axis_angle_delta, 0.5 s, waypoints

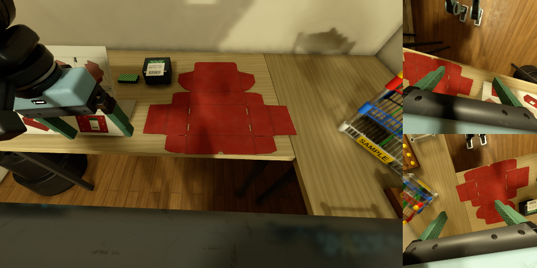R 553 -226 1250, 0 0 -100, 0 100 0, 110. L 348 207 1072, 5 -12 -99, -1 99 -12, 110. Base. Head 2 56. Camera 170 3 1333, 56 2 -83, 4 -100 0

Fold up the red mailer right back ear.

right position: 0.0 0.0 0.0; rotation: -0.90 -0.29 0.33 0.1
left position: 1.0 1.8 -1.2; rotation: 0.47 -0.88 0.06 11.3
base: 0.0 0.0 0.0
